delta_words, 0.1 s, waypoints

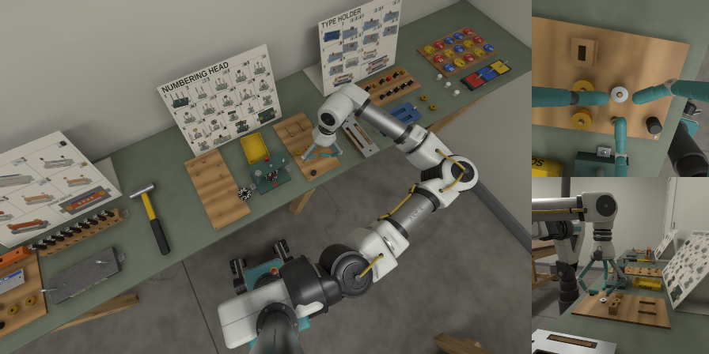R 199 843 417, 0 100 0, 14 0 -99, 31, tips 0 -22 168, 19 11 168, -18 11 167. Camera 869, 0 93 36, 100 0 0

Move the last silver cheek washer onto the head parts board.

R left 9 up 57 near 4 tipaway 0 close 1t500501500i500500500m500500500
